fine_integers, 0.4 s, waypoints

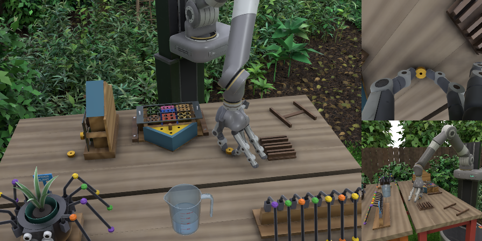R 509 -287 24, 0 0 -100, 99 13 0, 21, tips 0 -25 176, 30 118 163, 0 19 178, -30 122 160. Base. Camera 1219 -1091 863, -64 53 -56, 65 76 -4
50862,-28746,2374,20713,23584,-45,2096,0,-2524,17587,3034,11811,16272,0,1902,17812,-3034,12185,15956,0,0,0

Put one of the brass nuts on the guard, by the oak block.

50583,-28721,3760,20405,23862,-53,526,0,-1164,17012,3034,10977,16897,0,-305,16845,-3034,10908,16936,2,0,-4
